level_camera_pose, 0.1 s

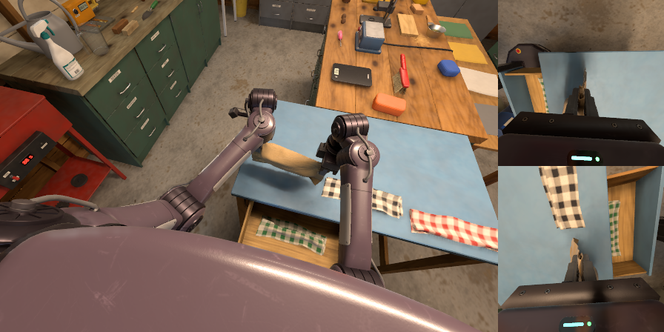R 248 584 339, 1 100 1, -37 1 -93, 8. L 36 586 435, 0 100 1, 37 -1 93, 9. Base. Camera 1618, 0 85 52, 100 0 0
R562646335501600501463501407008 L509646359500600501537499593009 B500500500

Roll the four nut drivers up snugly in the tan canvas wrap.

R562646335501600501463501407004 L509647359500600501537499593000 B475500500
